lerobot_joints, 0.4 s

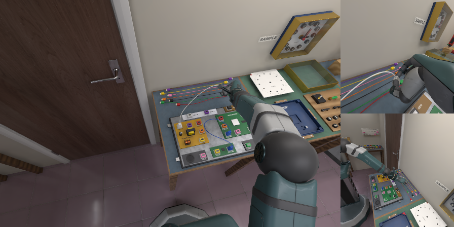R joints -65 59 72 -3 41, 355 721 73, -21 49 -85, 83 55 11, 2, tips 18 35 107, 18 59 109, 6 45 62. Torso joints 640. Base. Head 77 58. Camera -45 240 742, 11 51 -85, 98 -22 0
{"j1.pos": -65.2, "j2.pos": 58.8, "j3.pos": 72.1, "j4.pos": -3.4, "j5.pos": 41.0, "grip.pos": 2, "thumb_x.pos": 17.9, "thumb_y.pos": 35.1, "thumb_z.pos": 106.5, "index_x.pos": 18.2, "index_y.pos": 59.4, "index_z.pos": 108.6, "middle_x.pos": 6.4, "middle_y.pos": 44.9, "middle_z.pos": 62.0, "t1.pos": 639.7, "forward.pos": 0.0, "left.pos": 0.0, "turn_left.pos": 0.0, "pan.pos": 77.3, "tilt.pos": 58.4}

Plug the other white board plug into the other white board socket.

{"j1.pos": -64.9, "j2.pos": 57.9, "j3.pos": 76.1, "j4.pos": -8.5, "j5.pos": 62.7, "grip.pos": 0, "thumb_x.pos": 20.2, "thumb_y.pos": 50.1, "thumb_z.pos": 97.7, "index_x.pos": 21.4, "index_y.pos": 43.4, "index_z.pos": 98.7, "middle_x.pos": 6.4, "middle_y.pos": 45.9, "middle_z.pos": 61.1, "t1.pos": 639.7, "forward.pos": 0.0, "left.pos": 0.0, "turn_left.pos": 0.0, "pan.pos": 77.2, "tilt.pos": 58.4}
